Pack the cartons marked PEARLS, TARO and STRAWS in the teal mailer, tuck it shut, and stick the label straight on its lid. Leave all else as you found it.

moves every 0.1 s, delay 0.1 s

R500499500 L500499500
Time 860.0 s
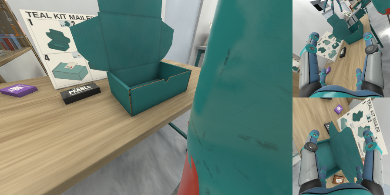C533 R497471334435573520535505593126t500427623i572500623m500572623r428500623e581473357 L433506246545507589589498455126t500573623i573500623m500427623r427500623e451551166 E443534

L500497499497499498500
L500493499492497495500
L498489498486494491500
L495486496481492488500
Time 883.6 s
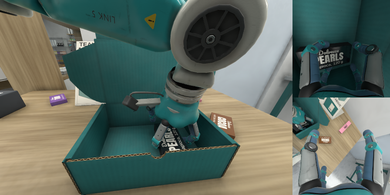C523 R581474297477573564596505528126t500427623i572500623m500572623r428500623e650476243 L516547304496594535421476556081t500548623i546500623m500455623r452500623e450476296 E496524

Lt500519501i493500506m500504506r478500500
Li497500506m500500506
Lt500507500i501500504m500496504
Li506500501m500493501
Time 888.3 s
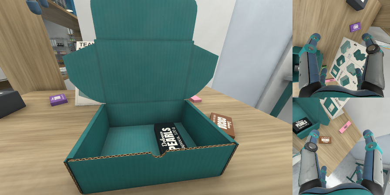C523 R581475297477573564596505528126t500427623i572500623m500572623r428500623e650476243 L431481318481593530405475519126t500570623i570500623m500430623r430500623e379439264 E496524

L463526538501493501500
L465527539501494500500
L467530538501494500500
L469531538502494501500
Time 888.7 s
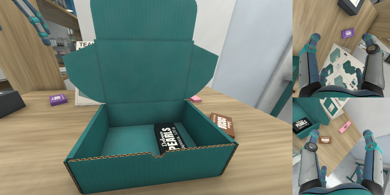C523 R581475297477573564596505528126t500427623i572500623m500572623r428500623e650476243 L414494335478593529404474510126t500570623i570500623m500430623r430500623e377448267 E496524

L470533538502494501500
L471534538502494500500
L472536538502494500500
L474537536502495501500
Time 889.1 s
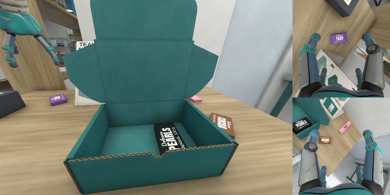C523 R581475297477573564596505528126t500427623i572500623m500572623r428500623e650476243 L401509352474593528404473500126t500570623i570500623m500430623r430500623e380457274 E496524

L476540534
L479541531
L486535522
L494526512
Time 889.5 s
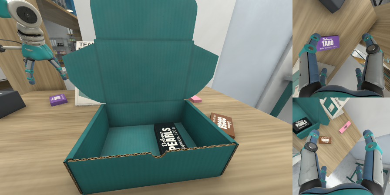C523 R581475297477573564596505528126t500427623i572500623m500572623r428500623e650476243 L390527365472592527404472497126t500570623i570500623m500430623r430500623e387468282 E496524

L499512504
hold
hold
hold
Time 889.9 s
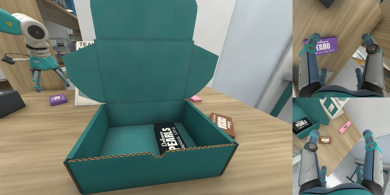C523 R581475297477573564596505528126t500427623i572500623m500572623r428500623e650476243 L389533367472592528404472497126t500570623i570500623m500430623r430500623e388470283 E496524

hold
L501498500
L501498501
hold
